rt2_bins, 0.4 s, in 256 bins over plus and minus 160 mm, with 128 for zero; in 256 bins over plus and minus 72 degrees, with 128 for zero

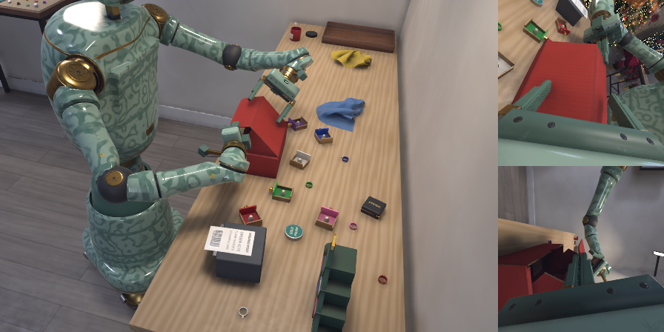R 491 -82 162, -24 97 -6, -26 -1 97, 2. L 551 50 161, -34 -79 -52, -82 -2 57, 107. Base. Camera 765 -1054 854, -17 75 -64, 96 26 4

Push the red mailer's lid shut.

0 135 128 114 130 86 128 254 126 128 121 129 111 129 27 128 128 128
